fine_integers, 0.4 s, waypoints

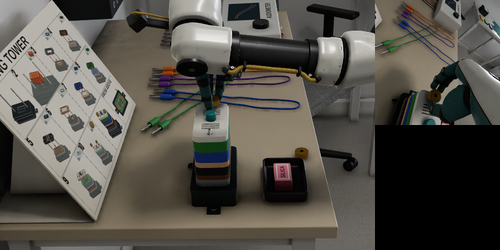R 567 -340 1001, 0 0 -100, -32 -95 0, 22, tips 14 28 124, 24 65 125, 6 65 125, -9 41 58, -22 41 53. Base. Camera 599 524 1441, 1 -87 -50, -100 3 -8
56684,-34004,100079,-30983,5074,-54,2201,1388,2807,12382,2398,6481,12510,631,6534,12499,-949,4082,5786,-2181,4069,5271,0,0,0

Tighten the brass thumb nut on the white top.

56444,-34043,100034,-30370,-7858,-116,3219,1488,2307,12382,2398,7058,12510,631,7034,12499,-1049,4149,6244,-2189,4068,5577,-6,5,1
